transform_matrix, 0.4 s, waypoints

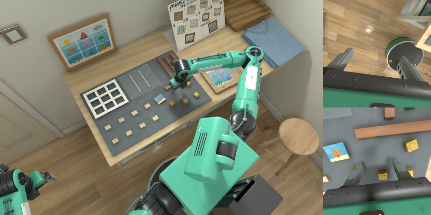R 460 -278 71, 0 -1 -100, -10 -99 1, 69. L 423 522 266, 0 0 -100, 0 -100 0, 110. Base. Camera 75 247 1188, 29 -30 -91, -67 -74 3
right matrix: 0.995 -0.104 -0.002 0.460 -0.104 -0.995 -0.008 -0.278 -0.001 0.008 -1.000 0.071; gripper: 0.069
left matrix: 1.000 0.000 -0.002 0.423 0.000 -1.000 -0.001 0.522 -0.002 0.001 -1.000 0.266; gripper: 0.110
base: 0.000 0.000 0.000

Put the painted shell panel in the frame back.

right matrix: 0.998 -0.065 -0.003 0.500 -0.065 -0.998 -0.003 -0.179 -0.002 0.004 -1.000 0.063
left matrix: 1.000 0.000 -0.001 0.423 0.000 -1.000 -0.001 0.523 -0.001 0.001 -1.000 0.266
